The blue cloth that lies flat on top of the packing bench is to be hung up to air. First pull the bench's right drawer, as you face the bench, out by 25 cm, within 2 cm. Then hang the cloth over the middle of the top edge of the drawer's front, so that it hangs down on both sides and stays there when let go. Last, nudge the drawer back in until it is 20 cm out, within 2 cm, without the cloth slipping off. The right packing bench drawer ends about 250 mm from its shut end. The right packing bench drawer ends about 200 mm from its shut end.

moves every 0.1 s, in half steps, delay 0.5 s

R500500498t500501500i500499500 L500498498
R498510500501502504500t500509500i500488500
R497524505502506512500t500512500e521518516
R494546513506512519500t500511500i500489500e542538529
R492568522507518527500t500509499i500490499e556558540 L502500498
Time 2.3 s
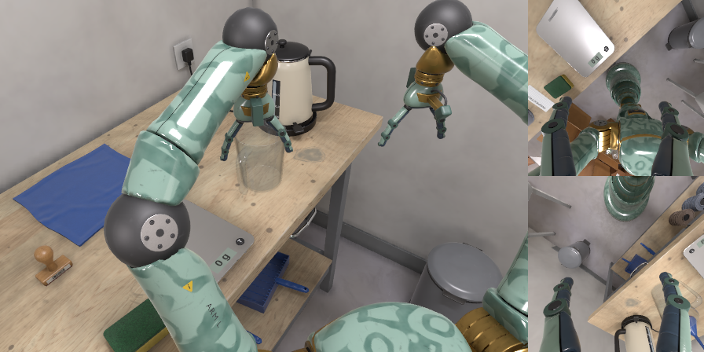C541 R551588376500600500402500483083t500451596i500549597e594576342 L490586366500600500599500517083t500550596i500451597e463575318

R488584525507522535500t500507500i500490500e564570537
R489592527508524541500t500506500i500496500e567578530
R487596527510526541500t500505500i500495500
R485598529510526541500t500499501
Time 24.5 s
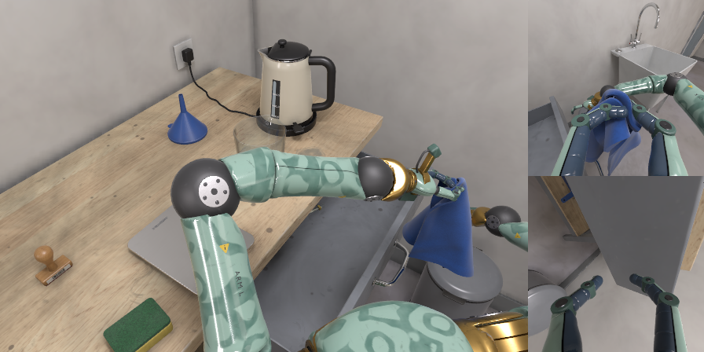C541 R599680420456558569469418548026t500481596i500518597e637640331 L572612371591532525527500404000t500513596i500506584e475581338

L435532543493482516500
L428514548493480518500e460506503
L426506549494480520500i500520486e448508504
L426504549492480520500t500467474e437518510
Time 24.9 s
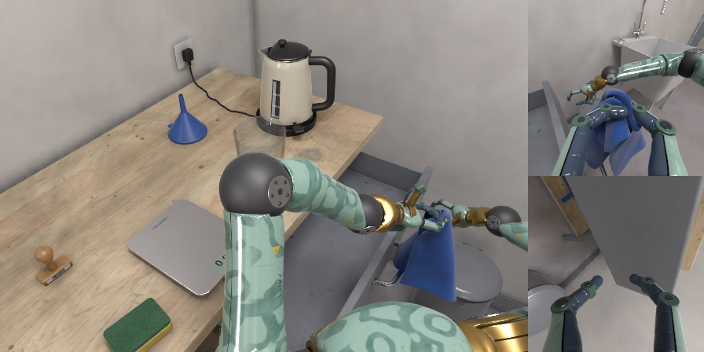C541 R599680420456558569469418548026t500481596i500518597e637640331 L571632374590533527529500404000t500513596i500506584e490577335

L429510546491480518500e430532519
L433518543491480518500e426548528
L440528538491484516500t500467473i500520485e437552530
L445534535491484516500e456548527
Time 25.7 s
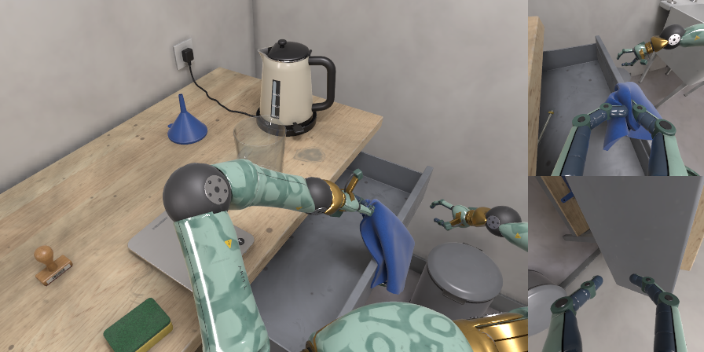C541 R599680420456558569469418548026t500481596i500518597e637640331 L543642394569557544554500416000t500514596i500506585e471585340

L483516507
L494504499500498502500
hold
L499498496500500500500
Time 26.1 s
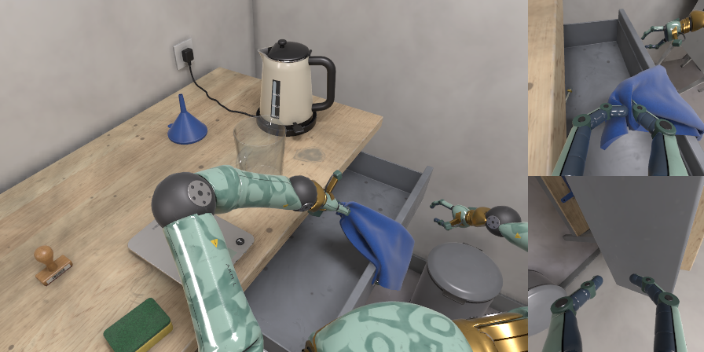C541 R599680420456558569469418548026t500481596i500518597e637640331 L533651401558567546562501422000t500514596i500506586e465592344

hold
hold
hold
hold
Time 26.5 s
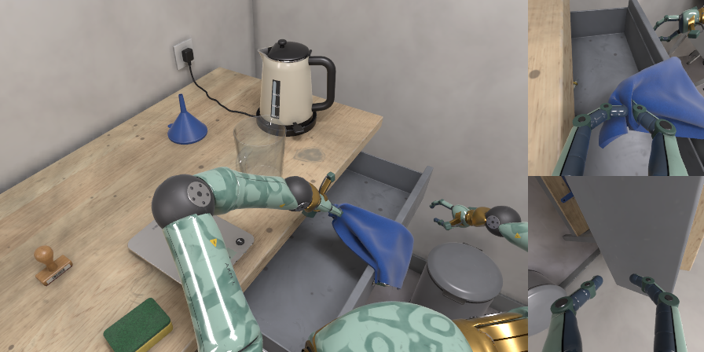C541 R599680420456557569469418548026t500481596i500518597e637640331 L530654403555570547564501423000t500514596i500506586e464594346

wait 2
Lt500472482i500513493
Lt500491495i500492507
Lt500509500i500473511
Lt500512500i500468511
Lt500514500i500466507
Lt500508500i500484501
Lt500502500i500496500
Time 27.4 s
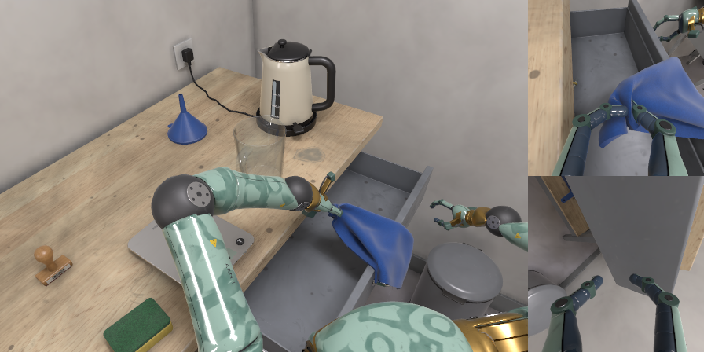C541 R599680420456558569469418548026t500481596i500518597e637640331 L530654403555570546564500423000t500514597i500506586e464594346

Lt500499500
Li500503500
hold
hold
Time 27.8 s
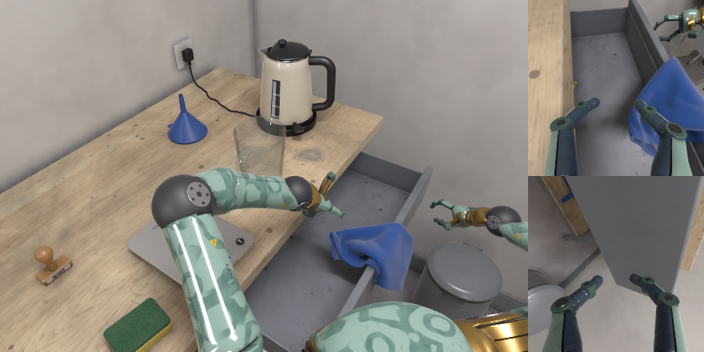C541 R599680420456558569469418548026t500481596i500518597e637640331 L530654403555570546564500423040t500526596i500475597e464594346

hold
hold
hold
hold
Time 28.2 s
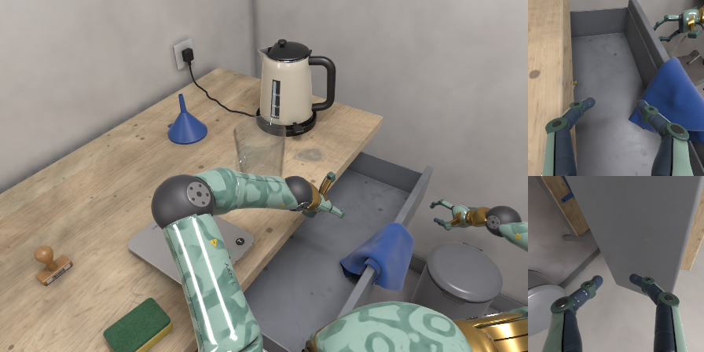C541 R599680420456558569469418548026t500481596i500518597e637640331 L530654403555570546564500423040t500526596i500474597e464594346

hold
L495484493t500504500i500496500
L487466486t500515500i500485500
L477448478
R498498498 L470434473500498500500
R493498503 L463426468498494500500
R485498507 L456422463498490502500
R478496512 L451422456496484503500
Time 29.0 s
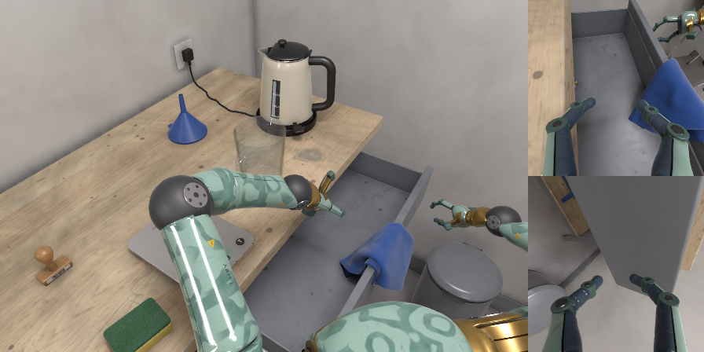C541 R599680420456558569469418548026t500481596i500518597e637640331 L529652402555570546564500423043t500527596i500473597e463594345

R474496515 L446422453494480503500e461488442
R474498515 L444422452493478505500e458504451
R472498515 L444424453495478505500e460514459
R472498515 L449430457495478505500e468516469
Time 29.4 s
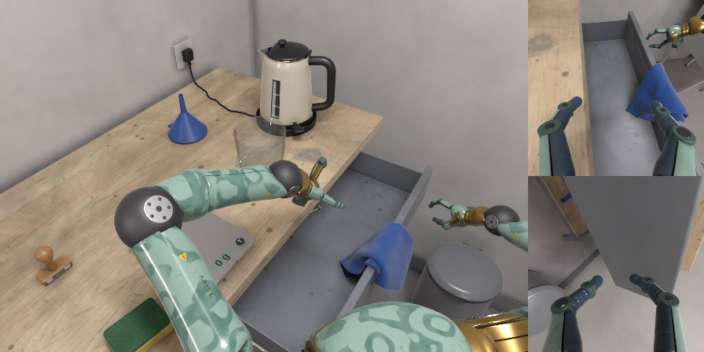C541 R598680421455557569469418548026t500481596i500518597e636641332 L523638397553570547566500425069t500540596i500460597e454592337

R472498515 L454436462495482505500e476514478
R467498518 L464452472496486503500e483512487
R465498521i500506502e472548524 L474468480498490500500e491510496
R469498518i500508503e467560520 L486482488e496506501
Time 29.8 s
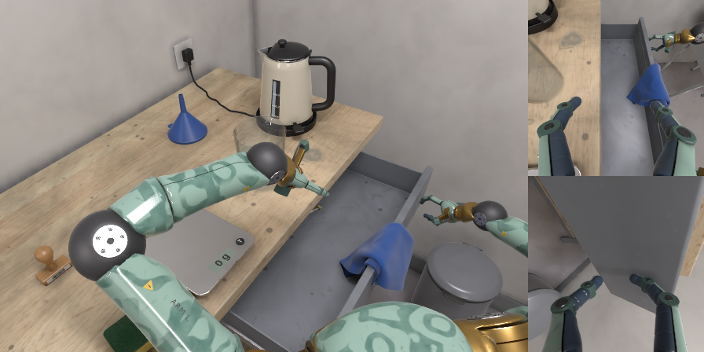C541 R593680424456558569469418548026t500481596i500518597e634646335 L511622387544574552577500436069t500541596i500460597e445590325

R474500513i500510503e469552518
R479500510i500510503e476534515
R483498507i500511503
hold
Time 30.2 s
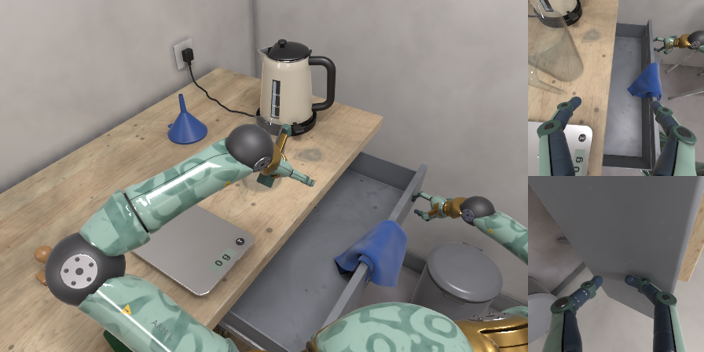C541 R588679428456557569469418548020t500481596i500513595e631650339 L503610380535576555584500446069t500541596i500460597e440593319

Ri500511502
Ri500512502
hold
R500496498t500495500i500518501
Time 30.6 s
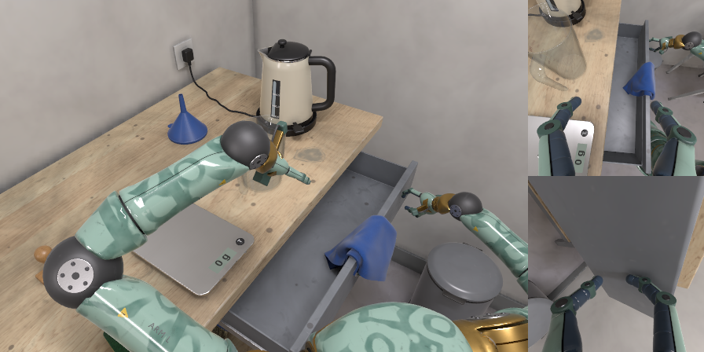C541 R584679431456557569469418548022t500481596i500515596e626660343 L502609379535576555585500447069t500541596i500460597e439594319

R508492490t500489500i500527499
R520486478i500529498
R536478465i500525496
R548474454i500508498
R555470449i500492501
R552470450i500487502
